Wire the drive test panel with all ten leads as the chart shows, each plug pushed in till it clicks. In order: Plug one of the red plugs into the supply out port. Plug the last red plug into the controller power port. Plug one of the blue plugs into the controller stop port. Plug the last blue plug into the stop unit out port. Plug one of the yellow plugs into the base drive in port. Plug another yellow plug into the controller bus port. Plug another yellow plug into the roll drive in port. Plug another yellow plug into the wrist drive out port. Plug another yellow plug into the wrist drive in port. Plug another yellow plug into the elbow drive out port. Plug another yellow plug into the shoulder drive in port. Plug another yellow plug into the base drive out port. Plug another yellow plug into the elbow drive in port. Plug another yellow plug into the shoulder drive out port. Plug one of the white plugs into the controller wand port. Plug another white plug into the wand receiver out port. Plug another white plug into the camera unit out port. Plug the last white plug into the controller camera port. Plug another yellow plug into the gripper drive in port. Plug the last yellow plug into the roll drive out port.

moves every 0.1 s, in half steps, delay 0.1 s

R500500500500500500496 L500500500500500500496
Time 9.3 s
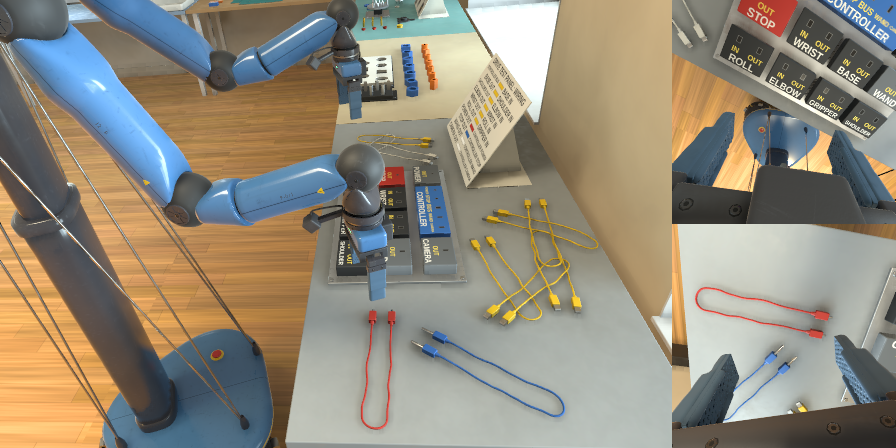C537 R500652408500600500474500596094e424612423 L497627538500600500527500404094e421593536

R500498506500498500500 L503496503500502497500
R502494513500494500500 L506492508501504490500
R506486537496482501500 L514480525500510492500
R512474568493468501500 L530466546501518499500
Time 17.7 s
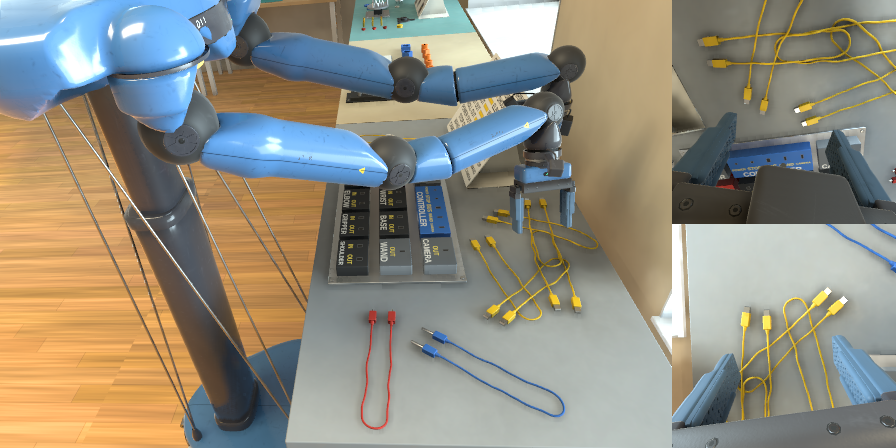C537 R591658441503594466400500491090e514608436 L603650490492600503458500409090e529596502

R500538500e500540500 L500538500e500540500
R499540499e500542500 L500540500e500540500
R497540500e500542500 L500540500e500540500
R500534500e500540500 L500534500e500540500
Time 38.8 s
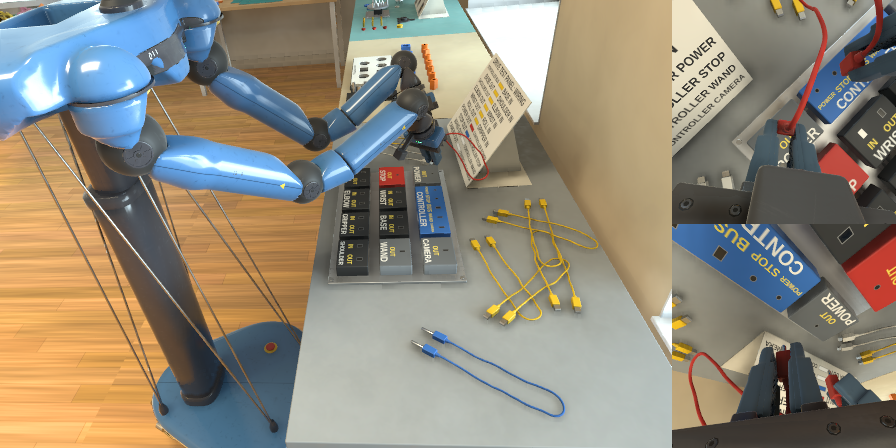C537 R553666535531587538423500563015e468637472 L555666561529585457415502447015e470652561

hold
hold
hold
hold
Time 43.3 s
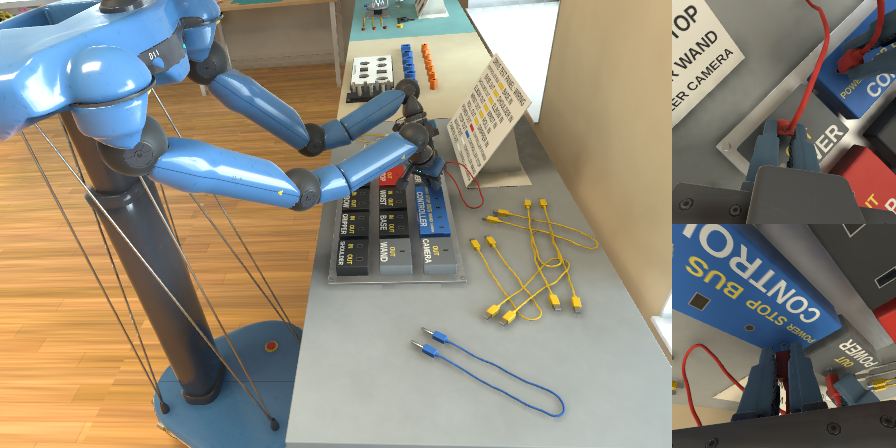C537 R553688535531587539422500562015e466642471 L555688561526586457414500449015e466657561

R499512499 L500512500500500503500
R499510499
hold
hold
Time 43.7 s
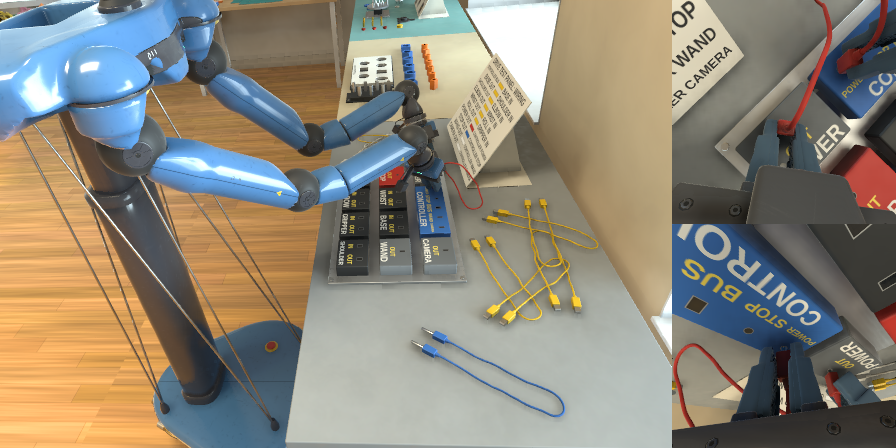C537 R553688535532586540422500562015e466642471 L555689561526586457414500449015e466657561

R499514499497500503500 L500514500
R499520499496500504500 L501520499501500504500
R499522499 L501524499
R499526499496500507500 L501526499501500507500
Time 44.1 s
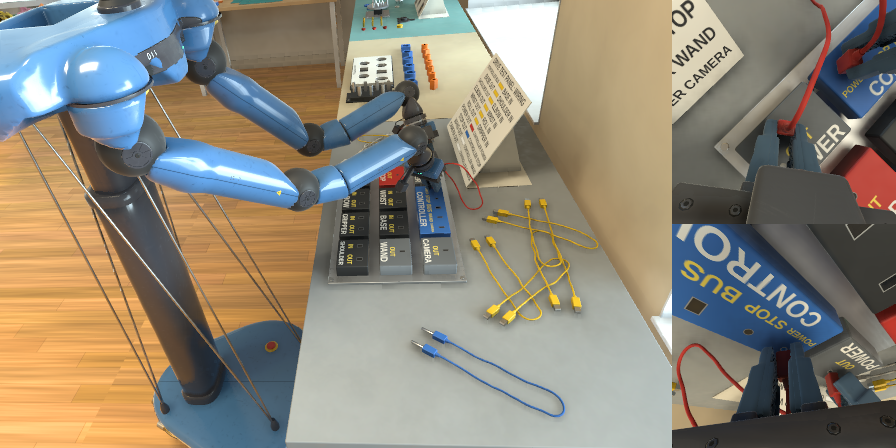C537 R553689535532586539422500563015e466641471 L555689561526586457414500449015e467656561

hold
R499524499
hold
hold
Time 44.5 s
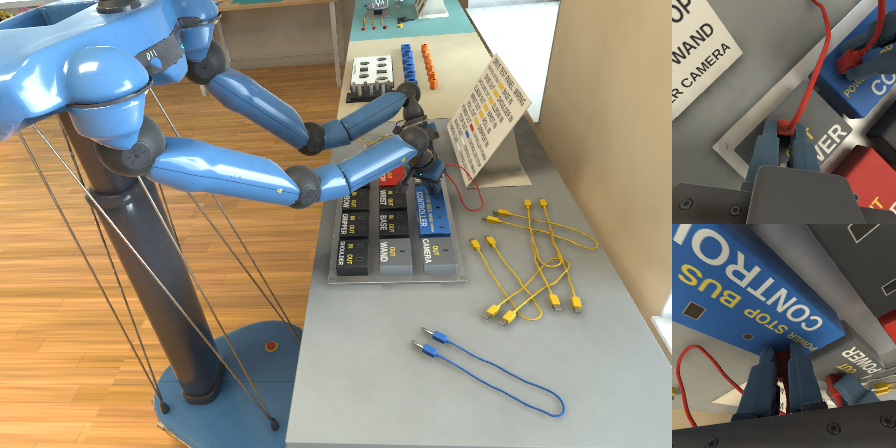C537 R553690535531587539422500563015e467640472 L555690561525587457414499449015e467656561

hold
R499506499 L500508500
R499498499497500503510 L500498500501500504510
R499496499497500503507 L500496500500500503507
hold
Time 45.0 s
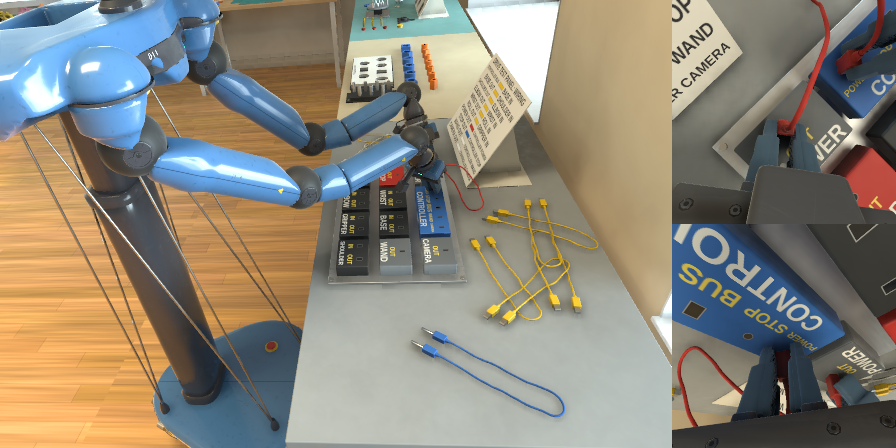C537 R553690535530587538422500563015e466641472 L555690561524587457414498449015e467656561

hold
hold
hold
L500500500
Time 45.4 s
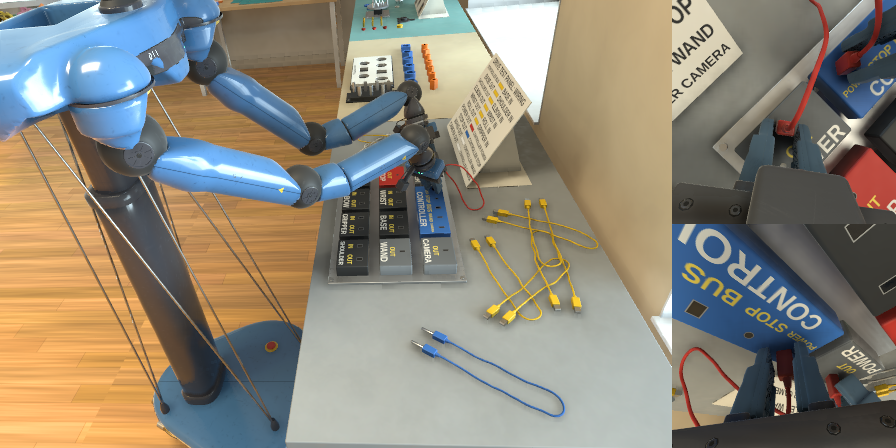C537 R553690535530588538422500563022e467640472 L555689561523587457414497449022e467656561

R497492497 L497492503
R494480492 L496480507
R489464486 L492462514
R484452482 L486452520
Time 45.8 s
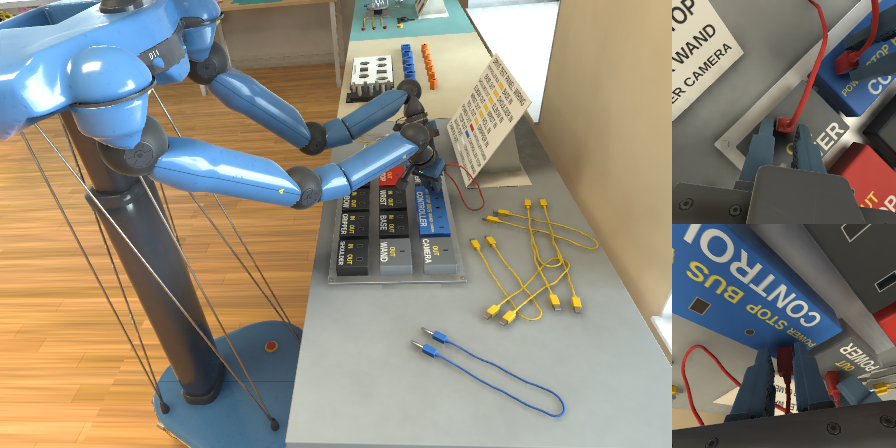C537 R553688534530588538422500563022e466641471 L555688561523587457414497449022e468655561

R487458485 L489460517
R491476492 L494476509
R497490497 L499488504
hold
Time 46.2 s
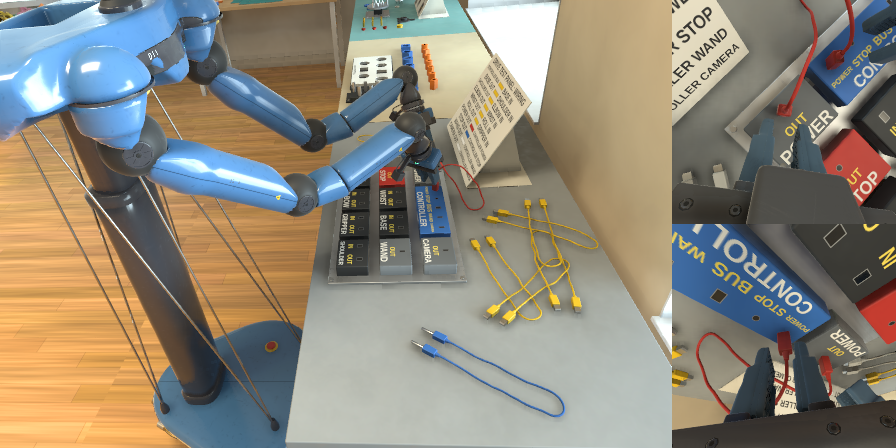C537 R550679531530588538422500563022e465644470 L552679565523587457414498448022e468654563

hold
hold
hold
R500492500e500494500 L500492500e500492500
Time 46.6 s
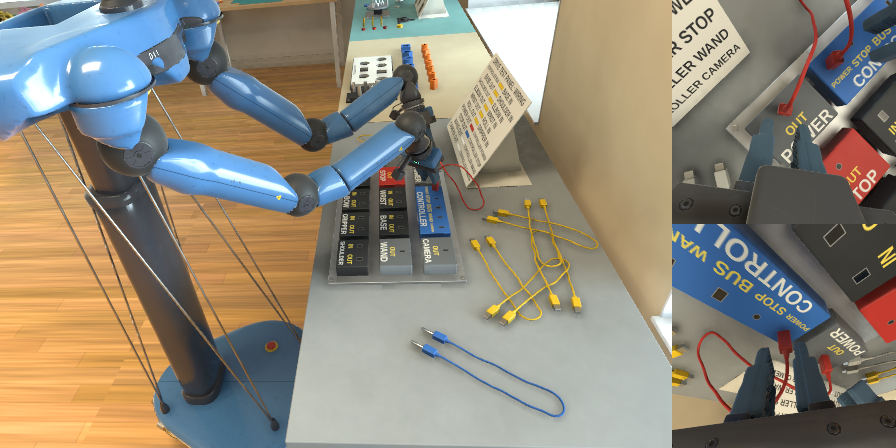C537 R550679531530588538422500563022e465644470 L553679565523587457414497449022e468654564

R500478500e500480500 L500480500e500480500
R500464500e500466500 L499466499e500466500
R499454499e500460500 L497454500e500458500
R499448499e500458500 L497446500e503456500
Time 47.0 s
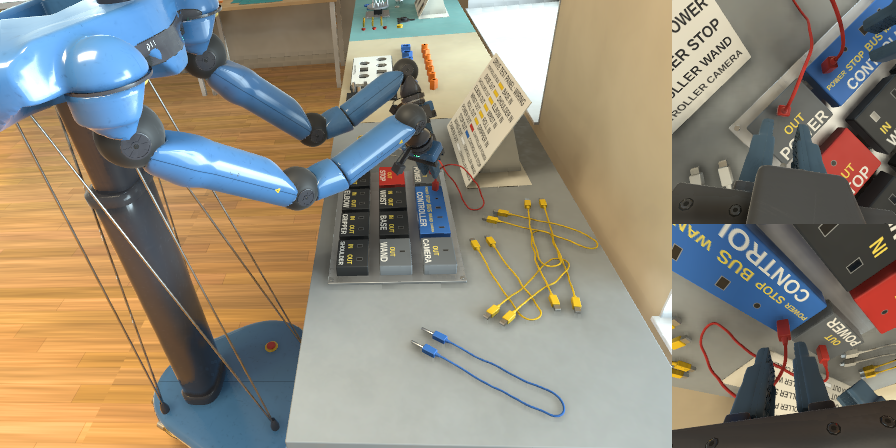C537 R550673531530588538422500563022e465640470 L553673565523587457414497449022e469650564

R499454499e500460500 L500452500e503458500
R500460500e500462500 L500462500e500460500
R500464500e500462500 L500464500e499462499
R500462500e500462500 L500462500e500462500
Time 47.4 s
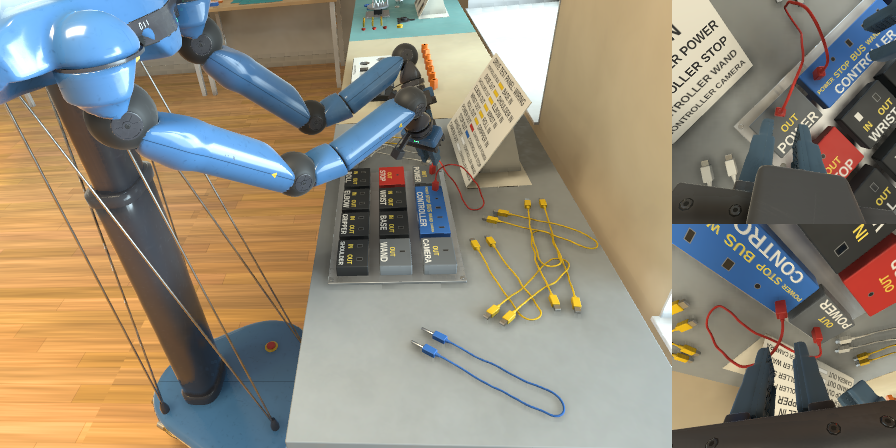C537 R550663531530588538422500563022e465631470 L552663565523587457414497449022e469640564

R499460501e500462500 L500460500e500460500
R499460501e500460500 L499460499e500460500
R500460500e500460500 L499460499e500460500
R500462500e499462499 L500462500e500460500
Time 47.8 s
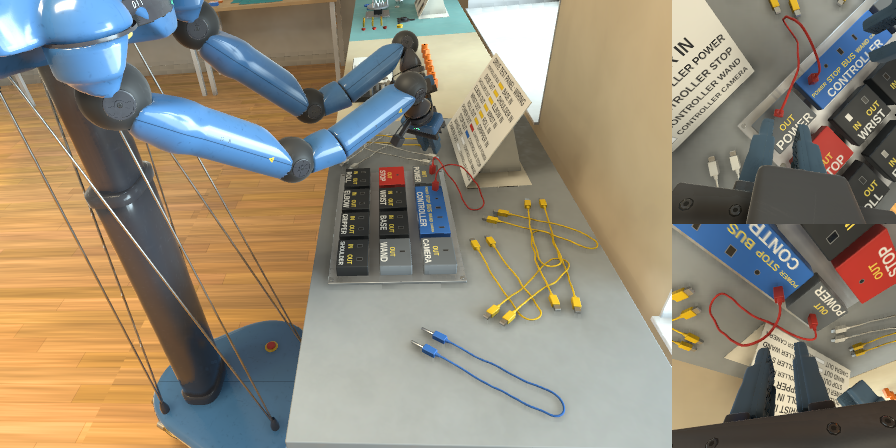C537 R550654531530588538422500563022e465622470 L552654565523587457414497449022e469632564

R499468499e499464499 L500470500e499462499
R499482499e497472497 L500482500e496472499
hold
hold
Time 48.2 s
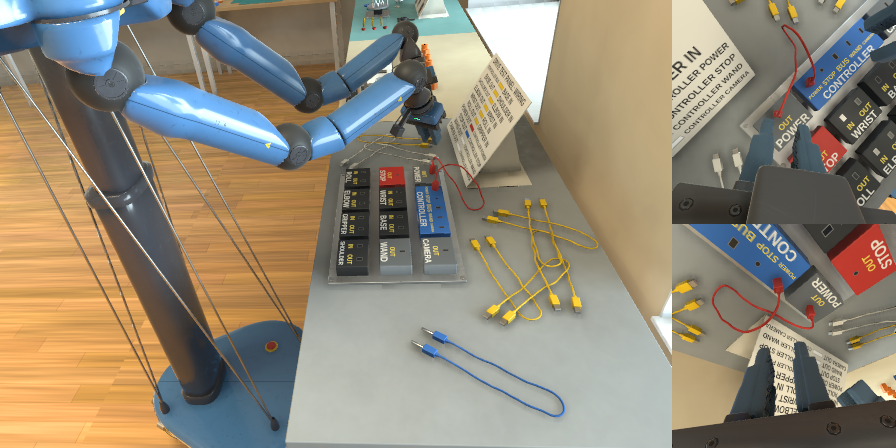C537 R550649531530588538422500563022e465614470 L553649565523587457414497448022e468624564

L500498500
hold
hold
R496498493501504501508 L503520491500500500503
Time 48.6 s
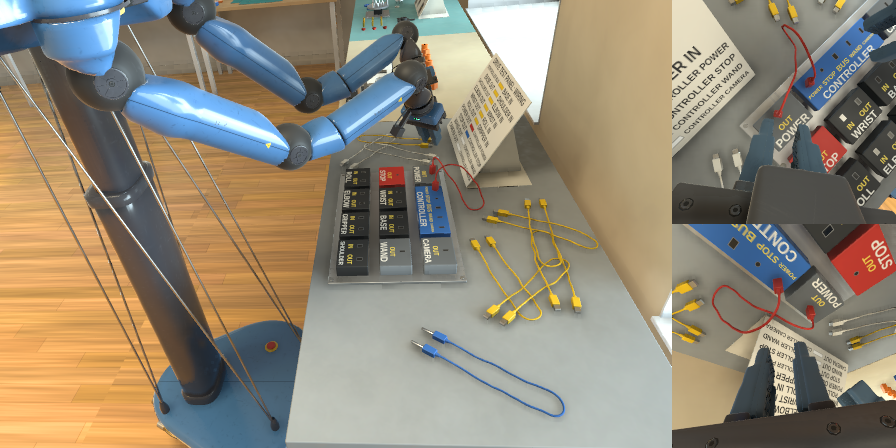C537 R550649531530588538422500563022e465614470 L553649565523587457414497449022e468624564

R493500482503508503500 L508542483
R484506454506520508500 L512550479
R474510424507532515500 L511546480
R464512400510540518500 L504528487
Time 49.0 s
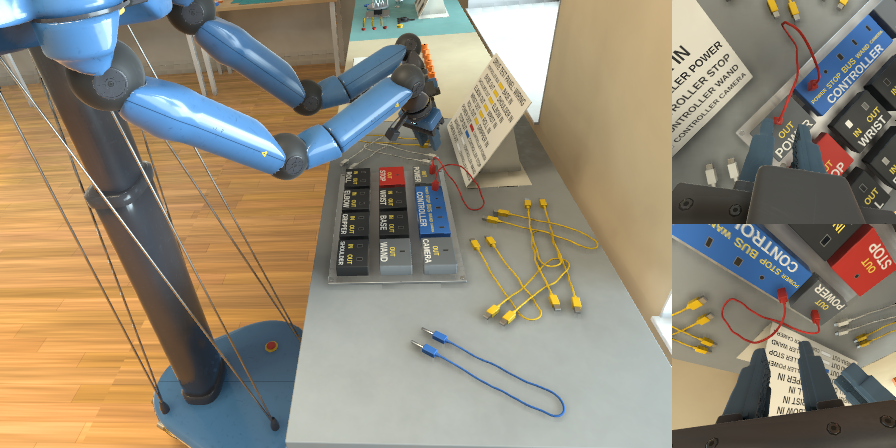C537 R547650524530588537430494571030e462618467 L555658562523587457414497449025e468625562

R458512386512546520500
R455514380512550520500
R455514380513550521500
R453514382514550520500 L500498500
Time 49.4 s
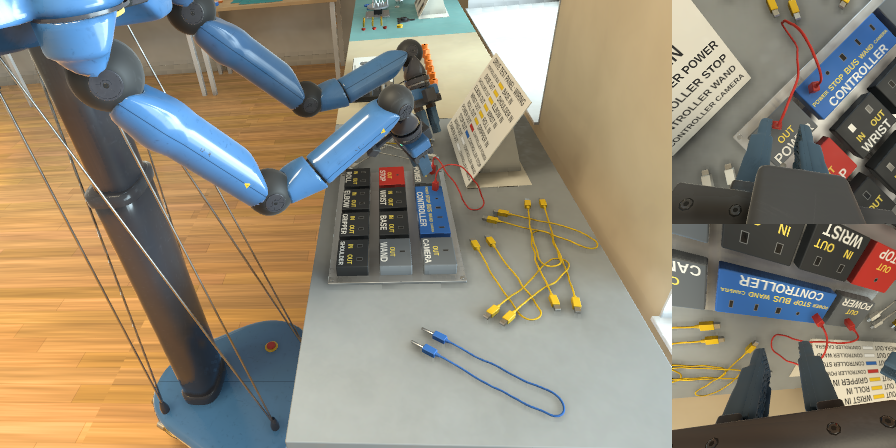C537 R538653499530589534461478590030e453631454 L555660561523587457414497449025e467625561

R455514380514550520500
R456516379514548520500
R456514379514548520500
R455514380516550518500
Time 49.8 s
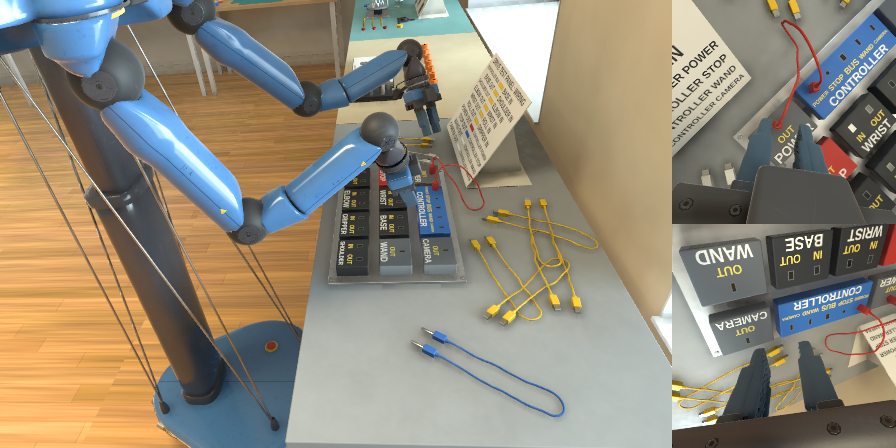C537 R528656472530589534500465594030e442639442 L555660561523587457414497449025e467625561

R455514380516550518500
R455514380516548518500
R456514382516548515500
R456516379516548515500
